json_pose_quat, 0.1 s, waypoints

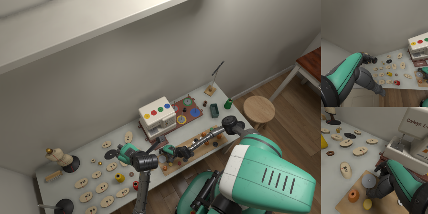R 467 14 44, 9 40 -91, 98 -21 0, 44, tips 15 6 124, 15 87 125, 6 44 74, -10 41 66, -21 39 60. L 463 206 617, 0 0 -100, -100 0 0, 96, tips 15 12 123, 21 -106 124, 4 -106 125, -13 -107 122, -28 -104 102. Base. Camera 195 312 1507, 32 -36 -88, -79 -62 -4
{"right": {"position": [0.467, 0.014, 0.044], "rotation": [0.130, -0.759, -0.616, -0.164], "gripper": 0.044, "thumb": [0.015, 0.006, 0.124], "index": [0.015, 0.087, 0.125], "middle": [0.006, 0.044, 0.074], "ring": [-0.010, 0.041, 0.066], "little": [-0.021, 0.039, 0.060]}, "left": {"position": [0.463, 0.206, 0.617], "rotation": [0.000, 0.707, -0.707, 0.000], "gripper": 0.096, "thumb": [0.015, 0.012, 0.123], "index": [0.021, -0.106, 0.124], "middle": [0.004, -0.106, 0.125], "ring": [-0.013, -0.107, 0.122], "little": [-0.028, -0.104, 0.102]}, "base": [0.000, 0.000, 0.000]}

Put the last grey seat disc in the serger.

{"right": {"position": [0.469, 0.024, 0.021], "rotation": [0.128, -0.762, -0.612, -0.166], "little": [-0.021, 0.039, 0.059]}, "left": {"position": [0.464, 0.206, 0.618]}}
